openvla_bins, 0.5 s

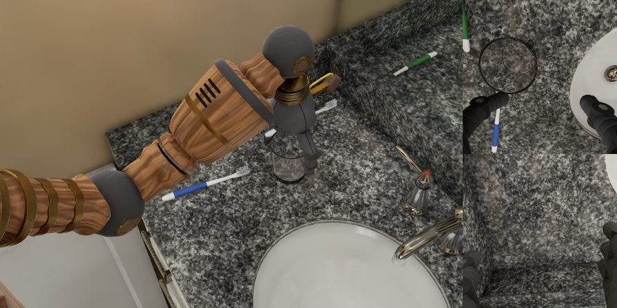R 473 298 595, 6 63 77, -48 -66 57, 126, tips 0 -75 145, 23 74 147, 0 74 147, -23 74 147. L 112 -13 956, 12 58 80, 46 69 -57, 77, tips 0 54 145, 23 -102 130, 0 -40 143, -23 -102 130. Camera 879, -6 -63 -77

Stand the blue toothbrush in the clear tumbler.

127 128 128 128 128 128 255 128 128 128 128 128 128 128 128 128 128 128 128 53 149 169 125 130 140 96 128 118 119 128 128 128 128 137 122 128 128 128
